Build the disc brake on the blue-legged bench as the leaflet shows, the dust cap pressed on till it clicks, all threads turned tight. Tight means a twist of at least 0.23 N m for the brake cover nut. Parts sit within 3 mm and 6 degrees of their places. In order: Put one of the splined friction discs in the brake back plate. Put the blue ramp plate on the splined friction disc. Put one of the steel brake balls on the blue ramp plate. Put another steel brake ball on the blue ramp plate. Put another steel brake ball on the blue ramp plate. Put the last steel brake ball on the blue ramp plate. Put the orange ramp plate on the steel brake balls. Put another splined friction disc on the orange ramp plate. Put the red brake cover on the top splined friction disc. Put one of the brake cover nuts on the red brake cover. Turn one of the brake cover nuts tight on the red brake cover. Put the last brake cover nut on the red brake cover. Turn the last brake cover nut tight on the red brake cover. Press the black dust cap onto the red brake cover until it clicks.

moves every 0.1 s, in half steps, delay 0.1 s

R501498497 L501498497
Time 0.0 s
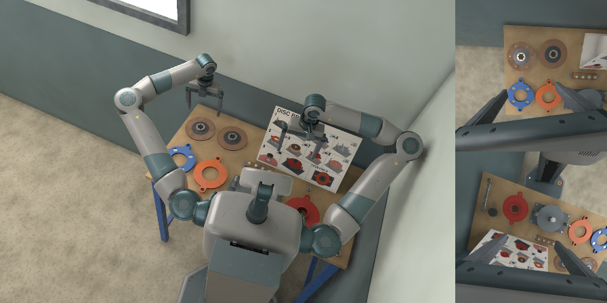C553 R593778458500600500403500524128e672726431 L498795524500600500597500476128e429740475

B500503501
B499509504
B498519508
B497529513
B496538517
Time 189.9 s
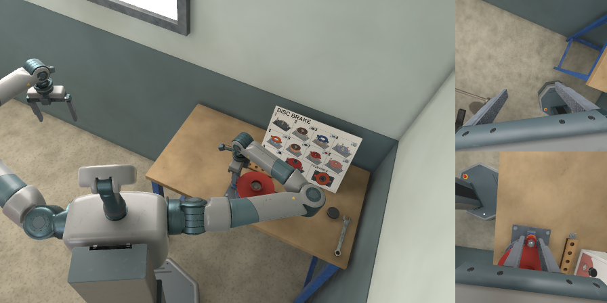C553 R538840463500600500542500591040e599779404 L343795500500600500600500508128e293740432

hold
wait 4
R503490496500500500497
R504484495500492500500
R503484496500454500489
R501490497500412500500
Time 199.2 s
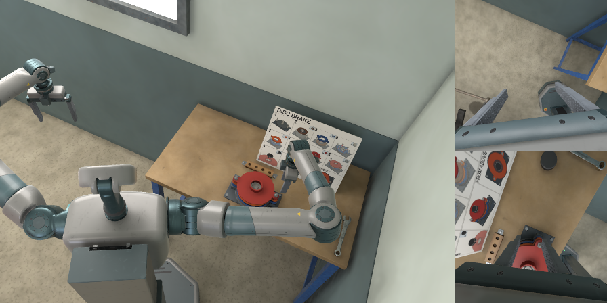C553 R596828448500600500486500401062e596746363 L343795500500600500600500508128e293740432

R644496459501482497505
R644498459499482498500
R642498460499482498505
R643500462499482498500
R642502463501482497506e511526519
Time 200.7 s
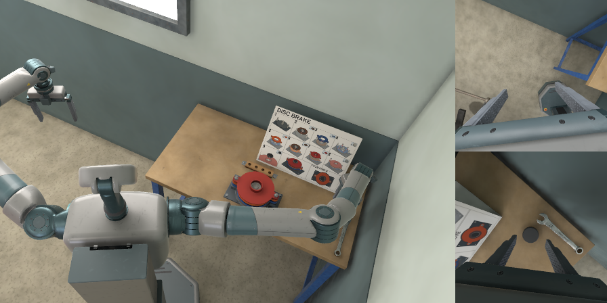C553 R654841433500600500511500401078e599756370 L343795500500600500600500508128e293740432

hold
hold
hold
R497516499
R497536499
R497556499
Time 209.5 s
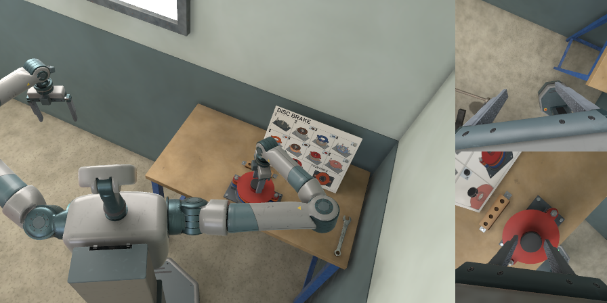C553 R561832452500600499511499401070e600755378 L343795500500600500600500508128e293740432

R499416498
R499388498
R499368498
R500364500e504520528
R499386503e505528538
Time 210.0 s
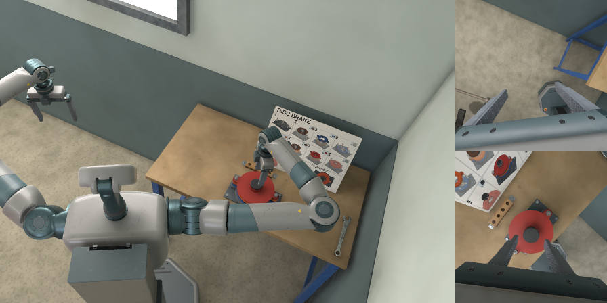C553 R561811453500600499511499401070e600755378 L343795500500600500600500508128e293740432

R499414507e506536547
R499436510500498500500e504538553
R500446512e504546557
R501450513500498500500e501538559
R501454513500498500500e498526554
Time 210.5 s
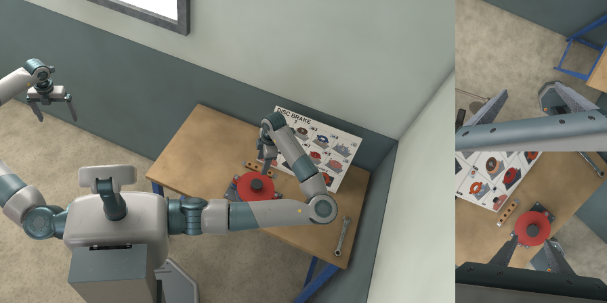C553 R561798455500600500512500401070e601760385 L343795500500600500600500508128e293740432

R502464512e496504539
R501474513500498500500e497494527
R501482513500496500500e495478516
R500484516e495466507
R500486516500496500500e492446498
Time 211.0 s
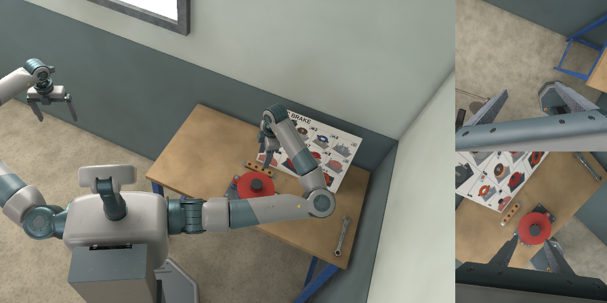C553 R562791458500600499514499401070e600760392 L343795500500600500600500508128e293739432

R498484517
R500482516502496499500
R500482516e486438496
R501484518e486440496
R501484518500498500500e486442499
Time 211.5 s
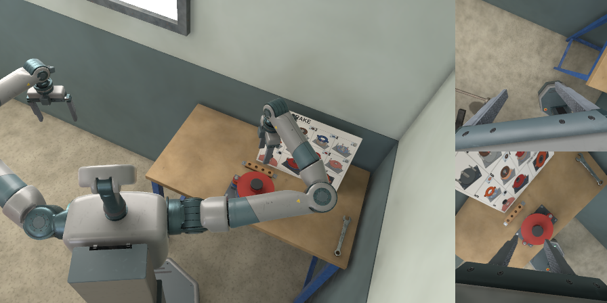C553 R562789462500600499516499401070e598748391 L343795500500600500600500508128e293740432

R500484516500496500500e485446502
R502482536500494500500e474422510
R502480570501488502500e452382529
R505480605502484499500e440374561
R505484630502480499500
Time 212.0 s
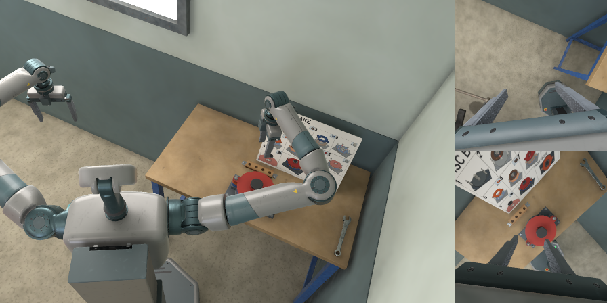C553 R563785472500600498521498402070e592730394 L343795500500600500600500508128e293740432

R505492641503478498500
R506498643504478500500
R506504627504480500500
R505506600503484501500
R503508567503488501500
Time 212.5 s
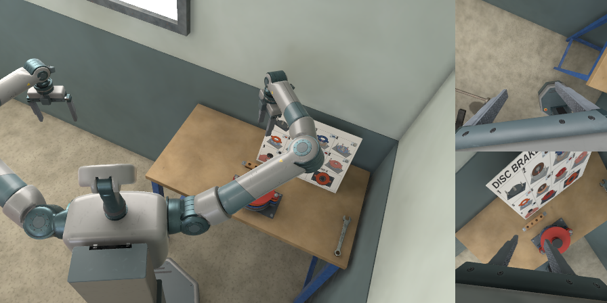C553 R564785498500600499535499406070e580718415 L343795501500600500600500508128e293740432

R502504536
hold
hold
hold
R499498498
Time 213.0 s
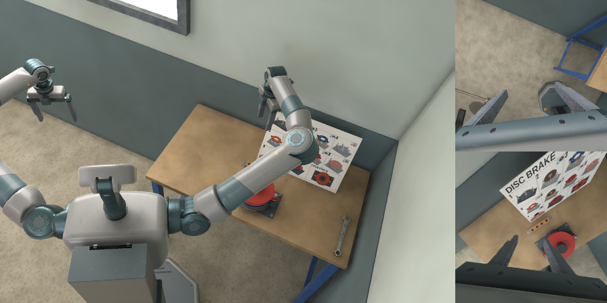C553 R565786503500600500537500407070e578718419 L343795500500600500600500508128e293739432

hold
hold
hold
hold
hold
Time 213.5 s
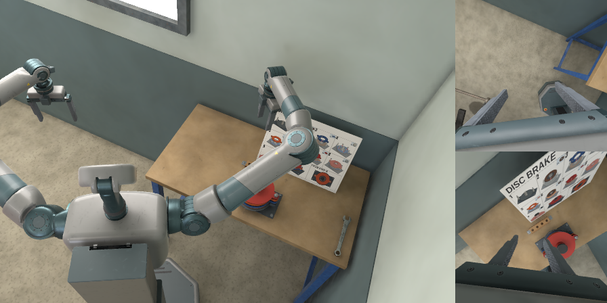C553 R565786503500600500537500407070e578718419 L343795500500600500600500508128e293740432

hold
hold
hold
hold
hold
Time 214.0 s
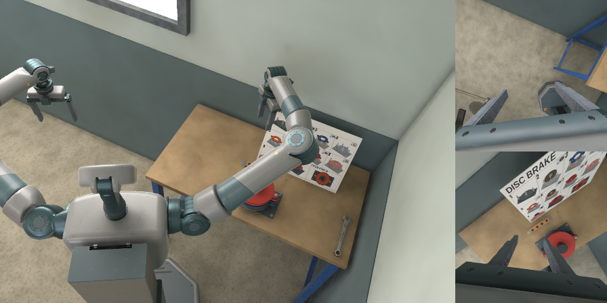C553 R565786503500600500537500407070e578718419 L343795500500600500600500508128e293740432

done
